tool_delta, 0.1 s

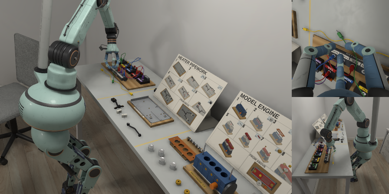R -155 712 1674, 12 88 -46, -21 47 86, 26, tips 0 -21 147, 18 10 147, -18 10 146. Base. Camera 807, 5 48 87, 100 -9 0

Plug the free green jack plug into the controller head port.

R505488517497499495500t500500500i500500500m500500500
